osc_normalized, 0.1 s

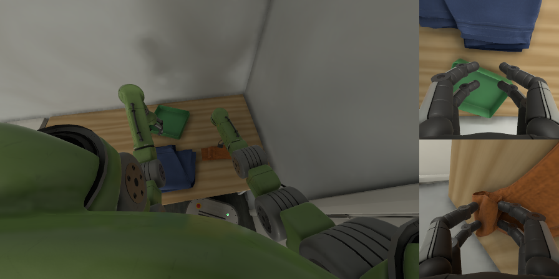R 450 -62 37, -32 -58 -75, 36 66 -66, 30, tips 18 -25 146, 18 22 146, -18 22 146, -18 -22 146. L 403 405 156, 0 0 -100, -41 91 1, 32, tips 18 24 147, 18 -24 146, -18 -24 146, -18 24 146. Base. Camera 96 19 788, 46 12 -88, 26 -97 0

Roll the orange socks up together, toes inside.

[-0.001, -0.001, 0.007, 0.008, -0.004, -0.002, 0.29, 0.000, 0.011, 0.000, 0.000, -0.008, -0.002, 0.000, -0.011, -0.002, 0.000, 0.008, 0.000, 0.000, 0.000, 0.000, 0.000, 0.000, 0.000, 0.49, 0.000, 0.000, 0.000, 0.000, 0.000, 0.000, 0.000, 0.000, 0.000, 0.000, 0.000, 0.000, 0.000, 0.000, 0.000]
